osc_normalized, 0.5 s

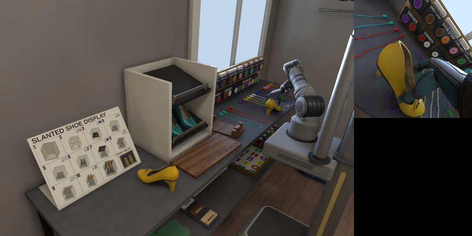R 377 -440 79, 0 0 -100, 100 -1 0, 71, tips 13 -2 105, 20 81 106, 5 82 105. Base. Camera -177 1239 773, 58 -68 -45, -75 -66 2

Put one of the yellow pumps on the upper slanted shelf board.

[0.001, -0.001, -0.075, 0.000, 0.000, 0.000, -0.37, -0.002, 0.045, 0.001, -0.001, -0.026, 0.000, 0.000, -0.041, 0.000, 0.000, 0.000, 0.000]
